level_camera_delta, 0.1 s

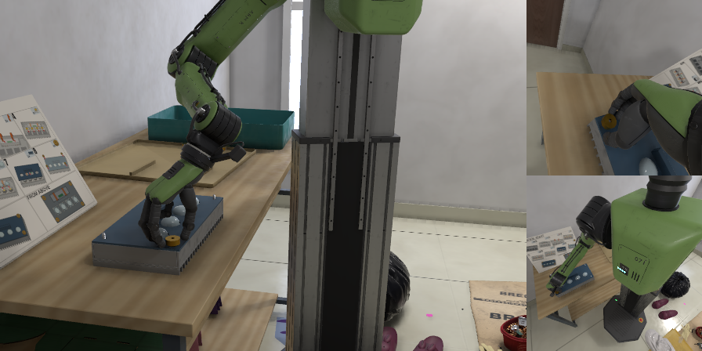R -161 395 934, 1 100 1, -86 1 -51, 32, tips 15 23 124, 24 71 125, 6 71 126, -10 40 66. Base. Camera 461, 0 28 96, 100 -2 0

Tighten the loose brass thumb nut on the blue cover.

R501499496497476502500t500500500i500500500m500500500r500500500 B500500500
